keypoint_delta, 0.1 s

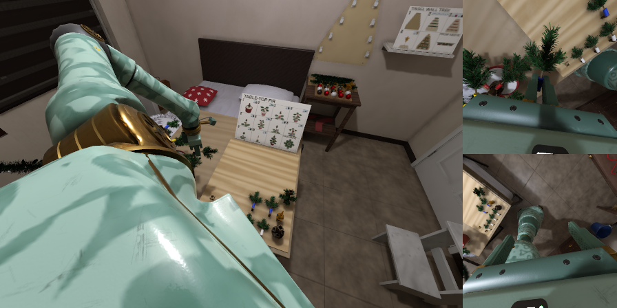R 398 170 -96, 0 100 0, 56 0 -83, 110. L -146 548 495, 1 100 -1, 27 -1 -96, 10. Base. Head 56 49. Camera 819, 0 75 66, 100 0 0

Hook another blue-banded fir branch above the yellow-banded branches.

R500500500 L456463529492499508507499491
